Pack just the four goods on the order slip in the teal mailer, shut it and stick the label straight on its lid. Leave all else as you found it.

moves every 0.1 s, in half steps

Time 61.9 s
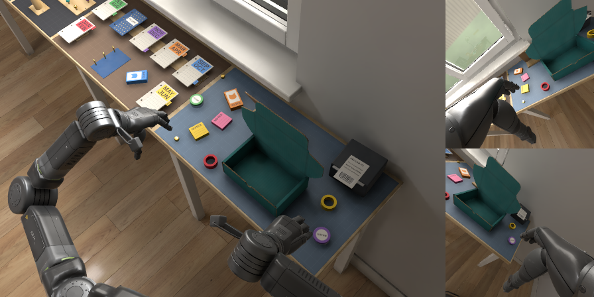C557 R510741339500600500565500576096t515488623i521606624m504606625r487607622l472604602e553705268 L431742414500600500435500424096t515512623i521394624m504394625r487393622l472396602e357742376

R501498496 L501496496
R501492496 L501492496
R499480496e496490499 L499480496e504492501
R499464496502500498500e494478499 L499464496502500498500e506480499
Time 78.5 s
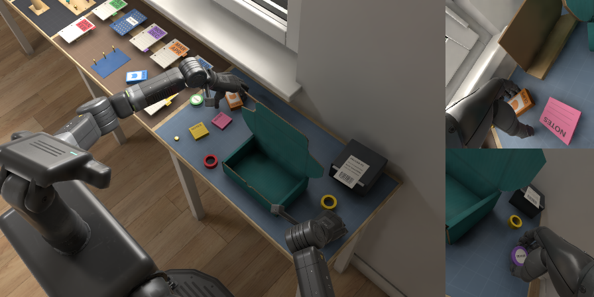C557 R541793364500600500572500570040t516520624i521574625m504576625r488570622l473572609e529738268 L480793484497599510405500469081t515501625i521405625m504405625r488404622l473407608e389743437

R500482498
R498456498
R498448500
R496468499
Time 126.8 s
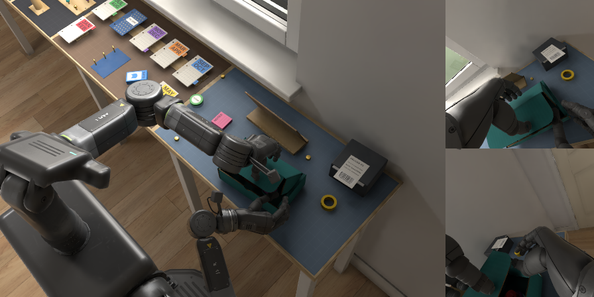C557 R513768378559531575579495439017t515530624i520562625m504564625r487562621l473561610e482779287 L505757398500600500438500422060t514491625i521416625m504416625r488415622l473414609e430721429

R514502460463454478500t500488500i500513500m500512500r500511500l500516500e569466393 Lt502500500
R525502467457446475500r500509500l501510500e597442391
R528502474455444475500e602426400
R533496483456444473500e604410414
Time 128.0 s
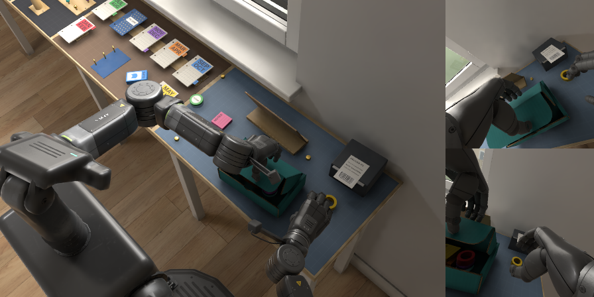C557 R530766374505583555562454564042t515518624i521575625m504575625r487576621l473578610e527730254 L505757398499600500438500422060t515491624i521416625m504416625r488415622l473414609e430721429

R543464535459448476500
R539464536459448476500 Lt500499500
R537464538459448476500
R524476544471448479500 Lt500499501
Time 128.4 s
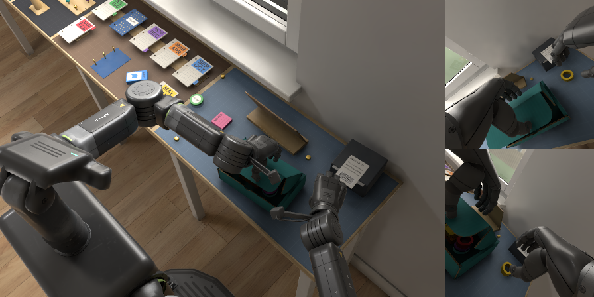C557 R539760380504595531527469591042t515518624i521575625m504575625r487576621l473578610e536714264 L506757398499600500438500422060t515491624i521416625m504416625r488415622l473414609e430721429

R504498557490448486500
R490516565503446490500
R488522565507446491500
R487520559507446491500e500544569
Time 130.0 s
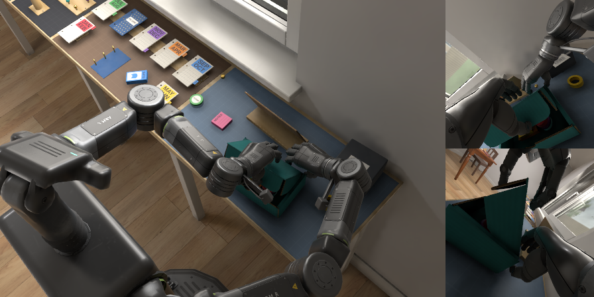C557 R530786413485593535425466557042t515518624i521575625m504575625r487576621l473578610e525735318 L507764400515597520440525424061t515492624i521416625m504416625r488415622l473414609e429725428

R498500500500500500500 L501534506505500495500
L498532502t500497501e496510499
L494532499498500502500
L493532495495500505500t500497500m500501500l500502500
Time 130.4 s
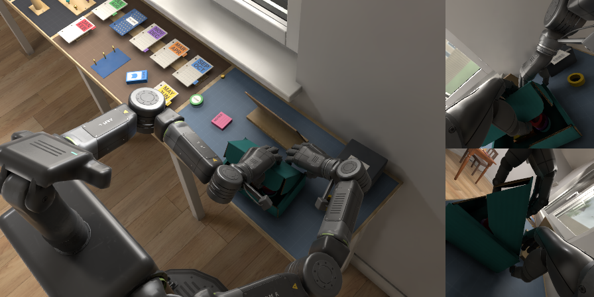C557 R530786413484593534425466557042t515518624i521575625m504575625r487576621l473578610e525736318 L507770401518596522440528425065t515493625i521413625m504413625r488414622l473414609e428728428

L493536495491500507500t501491500i500506500m500504500l500505500
L491534493484500512500t501482499i500512500m500508500
L489528490477500519500t502472496i500518499m500512499r500503500
L486526486472500522500t502472496
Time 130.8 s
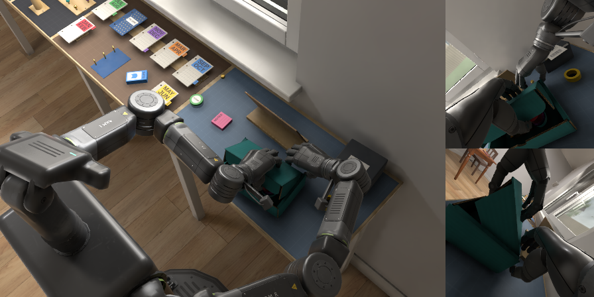C557 R530786413485593534425466557042t515518624i521575625m504575625r487576621l473578610e525736318 L506774399513598516439521424057t515485625i521414625m504412625r488414622l473418609e428729428

Ri499501500 L484520483475500520500t501483497i499514499r500503500
L483516481482500515500t500496499i500508500m500506500
Lt499504501i500506501m500506501
Ri501500500 Lt499506501i500505501m501506501
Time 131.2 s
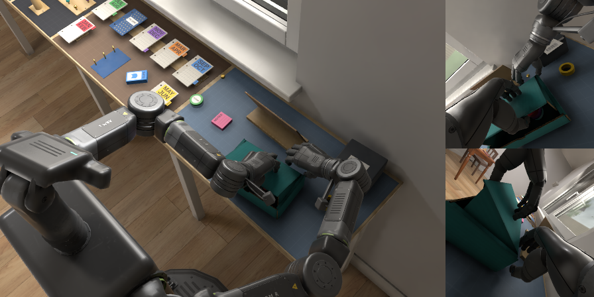C557 R530786413485593534425466557042t515518624i520576625m504575625r487576621l473578610e525736318 L505774397507599508438511422057t516482624i521413625m503409625r488415622l473419609e428730428

hold
Lt500499500i500506500
Lt500493499i500508500r500501500
Lt500489499i500509500m500509500
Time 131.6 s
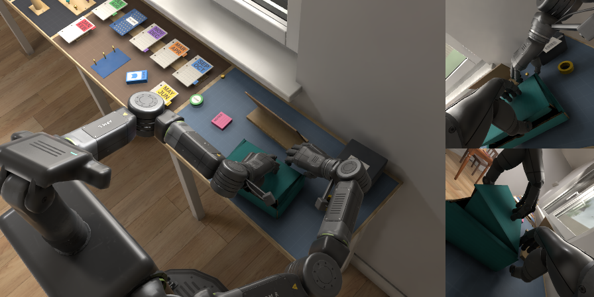C557 R530786413485593534425466557042t515518624i521576625m504575625r487576621l473578610e525736318 L505775397506600507438509422066t515491625i521412625m504409625r488416622l473419609e428730427

Lt501487499i500510500r500502500
Lr500501500l500499500
L493510493t500495501i500504501m500505501r500497500l500495500
L489510490t500507501i500495501m500497501r500489500l500490499
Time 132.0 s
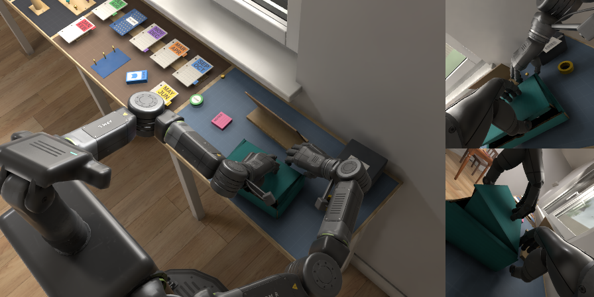C557 R530786413485593535425466557042t515518624i521576625m504575625r487576621l473578610e525736318 L505775397506600507438509422064t515490625i521412625m504409625r488416622l473416609e428730427

L488510488t500515500i500491500m500493500r500485500l499485496
L488508488t500514499i500491499m500494500l500489496
L489506490i500492499m500496500
L491508491t500503499l500498499
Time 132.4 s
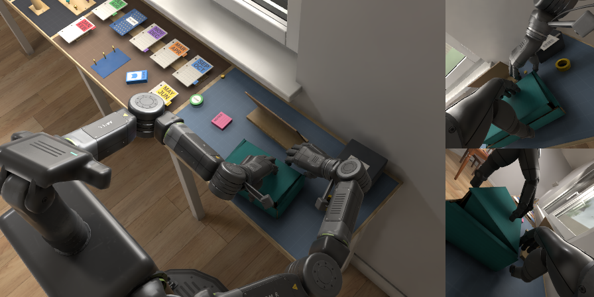C557 R530786413485593535425466557042t515518624i521576625m504575625r487576621l473578610e525736317 L503776395504600506438507422089t515505625i521401625m504400625r488402622l473402606e427731427

L491510493
L491510493t500499500m501502501
L493508495i500501500
Lm500505501
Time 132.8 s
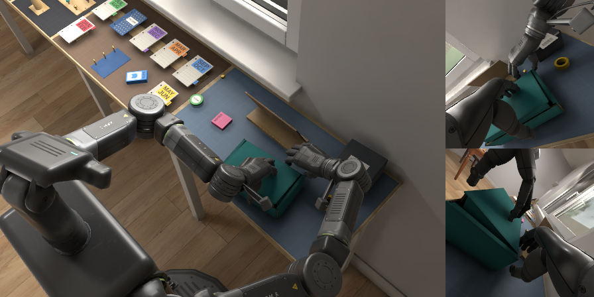C557 R530786413485593535425466557042t515518624i521576625m504575625r487576621l473578610e525736318 L502777394504600506438507422092t515505624i521399625m504397624r488402622l473402606e427732427

Li500502500
Li500502500m500507501
Li500502500
L494506497i500502501m500509502
L494510497i500502501
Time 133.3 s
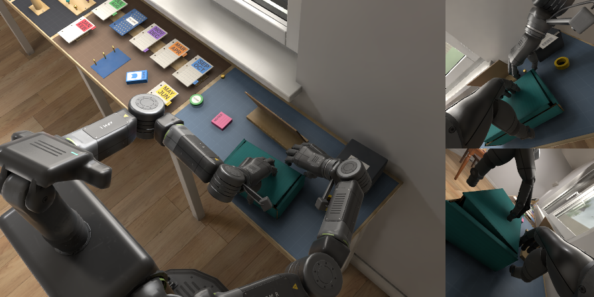C557 R530786413485593535425466557042t515518624i521576625m504575625r487576621l473578610e525736317 L502777394504600506438507422090t515505624i521401625m504398625r488402622l473402606e427732427

L494514497m500510502
L494514497m500510501e498500502
L492516497m500510501
L492514499m500510501
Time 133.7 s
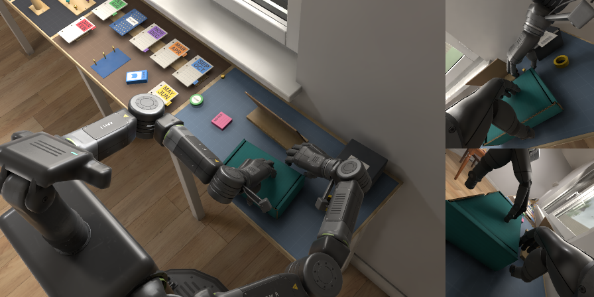C557 R530786413485593535425466557042t515518624i521576625m504575625r487576621l473578610e526736317 L502779394505600506438508422088t515505624i521402626m504401625r488402622l473402606e427732427

L494512499
Lm500509501
L492500497
L491482495m499508501
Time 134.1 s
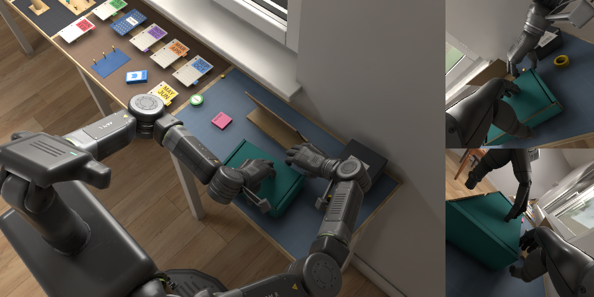C557 R530786413485593534425466557042t515518624i521576625m504575625r487576621l473578610e525736318 L502779394504600506438507422087t515505624i521402626m505404626r488402622l473402606e427732427

L493464495495500503500
L495448495m499499500
L495458495m500494499
Lm500493499
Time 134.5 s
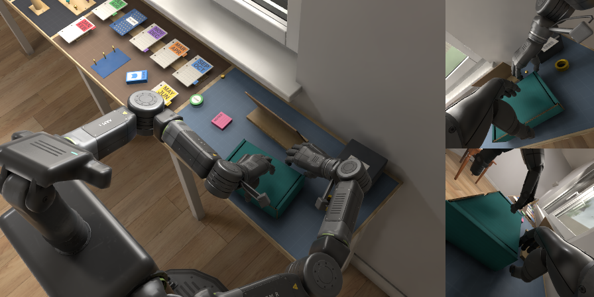C557 R530786413485593535425466557042t515518624i521576625m504575625r487576621l473578610e526736317 L501771393503600505438506422086t515505624i521402626m504405626r488402622l473402606e428730428

hold
L498498500
hold
hold
R507466497t500503500i500497500m500496500r500497500l500499500e513480496 L487492520500522500500t500497500i500502500m500503500r500502500l500503501
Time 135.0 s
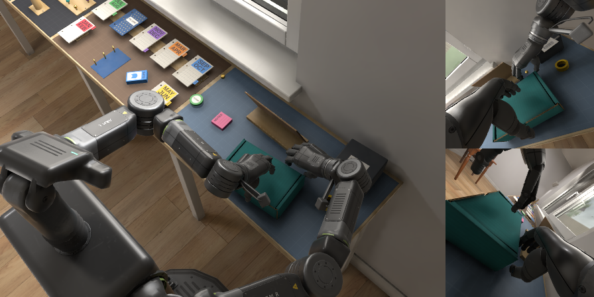C557 R530786413485593534425466557042t515518624i521576625m504575625r487576621l473578610e525736317 L501771393503600504438505422088t515505624i521402626m504402625r488402622l473402606e428729428

R515436494502502500500t500505500i500495500m500495500r500495500l500497500e522468485 L478486541500542502500t500491500i500508500m500509500r500508500l500508503
R526420486508516501500t500505500m500495500 L469482560500554502500t500488500i500510500m500512500r500511500l500512503
R526434476514530504500t500502500i500499500m500499500r500497500l500496500 L469482558498556502500t500489500i500510500m500512500r500511500l499513501e408462559
R536452465521546507500t500510498i499495499m500497499l500496500 L469484556497556504500t500489500i500510500m500512500r500511500
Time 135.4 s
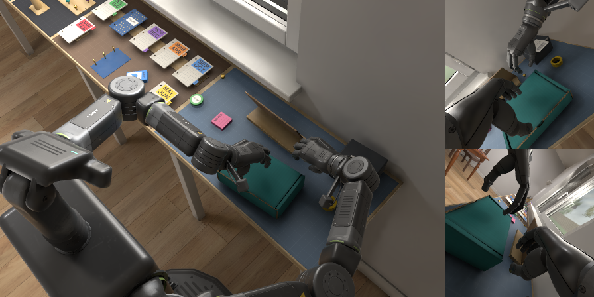C557 R535774411488591540431463562033t515523624i521571625m504570625r487571621l473575610e531732308 L496769403503600503416504446065t515493624i521413626m504414625r488413622l473417611e413724439

R538466463527556510500t500502500i500499500m500499500l500498500 L472484552499554504500t500489500i500510500m500511500r500511500l499504498
R535478467531564511500t501508498i500495499m500497499l500499500 L472484552500556502500i500509500m500505500r500505500l500499499
R526484474531566511500t500496501i500501501m500500501 L472482554498556502500t500497500i500505500m500503500r500504500l500501500
R517492482531564511500e492512418 L471482556498554502500t500501500i500501500l500501500
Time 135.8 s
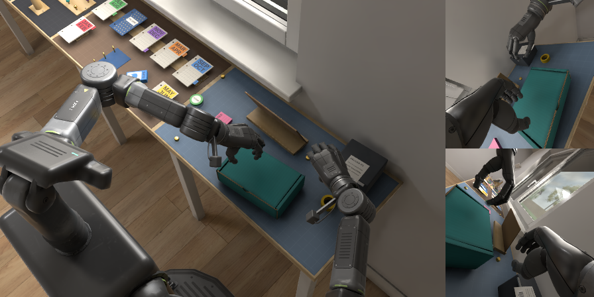C557 R542769405502581558463446576024t516529623i521567625m504568625r487570621l473572610e532737286 L491766413501600502402502480044t515483625i521424626m504423625r488422622l473421609e396718446

R508494489529562510500 L472484554498552502500t500496499i500504499m500503499
R503496492529556508500e517454470 L474486551500548502500t500499500i500502500m500501500
R505494493527552508500e518458491 L477488545500546502500t500499500i500500499
R512500488525552508500e506488501 L481488536500538502500i500498500
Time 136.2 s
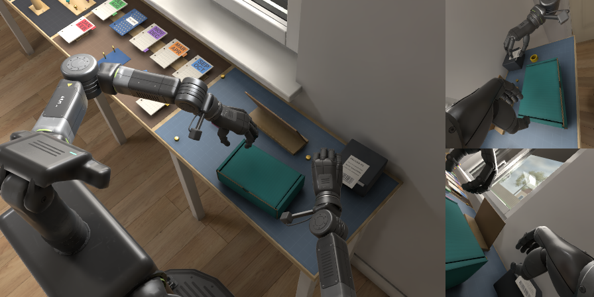C557 R544768404522569569496430572030t515524624i521570626m504569626r487570621l473572610e534731278 L486763423500600500401500514041t515482624i521426625m504425625r488424622l473422609e387713448

R528504476525556508500 L487492520500522500500i500499500
R540506465527562508500
R548506461531566511500 L498498498500502500500
R544506464527560508500
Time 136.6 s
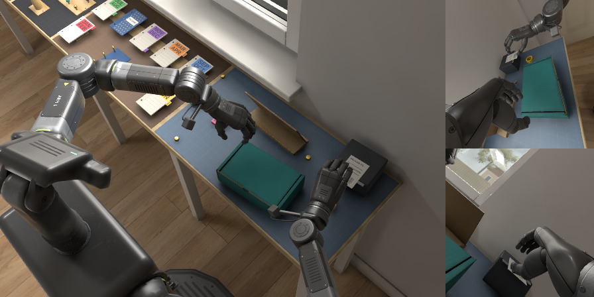C557 R552769398545559566527420553030t515524624i521570626m504569626r487570621l473572610e531736278 L485762426500600500403500523042t515482624i521425625m504425625r488424622l473422609e385712448

R526502478516536504500
hold
hold
hold
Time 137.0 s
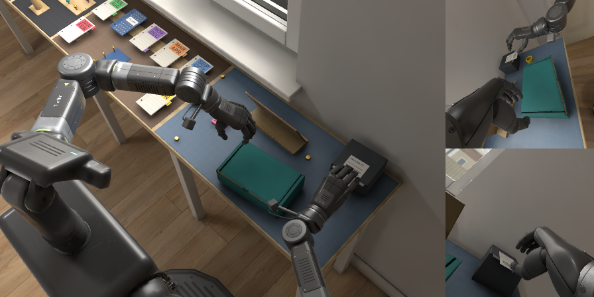C557 R556769395554556562536417543030t515524624i521570626m504569626r487570621l473572610e530740279 L485762426500600500403500523042t515482624i521425625m504425625r488424622l473422609e385712448

R500498500
hold
Rt500501500i500497500m500498500 Lt500499500i500501500m500501500r499502500l500501500
R498512500502500500500t500505500i500493500m500494500r500496500l500496500 Lt500495500i500505500m500505500r499505500l500505500
R498534500 L498496500r500506500l500505500
R502546502t500505500i500493499m500494499r500495500l500496500 Lt500495500i500505500m500505500r500506500l500505500
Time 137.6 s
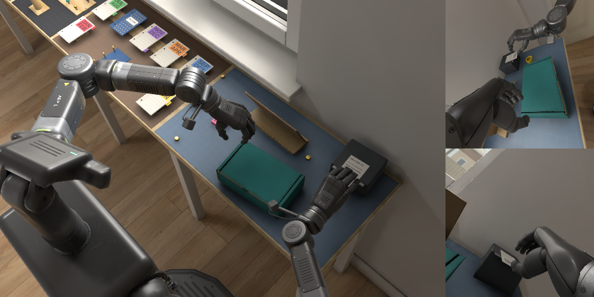C557 R556772395554556563536417542021t515528624i521564626m504564626r487567621l473569610e529742279 L485762426500600500403500523035t515478624i521429625m504429625r487428622l473426609e385712448

R505538507t500504500i500493500m500494500r500495500l500494500 L498494500t500496500i500505500m500505500r500506500l500505500
R510522512t500504500i500494500m500494500r500495500 Lt500496500i500505500m500505500r500506500l500505500
R514508516t500504500i500495500m500495500r500495500l500494499 Lt500496500i500505500m500505500r500506500l500505500
R510498514t500504500i500493500m500494500r500495500l500494500 Lt500496500i500505500m500505500r500506500l500505500
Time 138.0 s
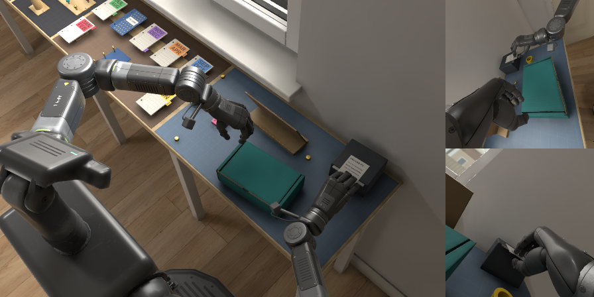C557 R558778397554556563536417542009t515533624i521557626m504557626r487561621l473563609e527744283 L485762426500600500403500523024t515474624i521435625m504435625r487436622l473432609e385712448

Rt500505500i500498500m500494500r500495500l500494500 Lt500495500i500505500m500505500r500506500l500505500
R500498500t500505500i500500499m500500499r500495500l500495500 Lt500495500i500505500m500505500r500506500l500505500
Rt500506500m500501499r500495500l500494500 Lt500495500i500505500m500505500r500506500l500505500
Rt500503499i500496499m500497499r500493500l500493500 Lt500495500i500505500m500505500r500506500l500505500
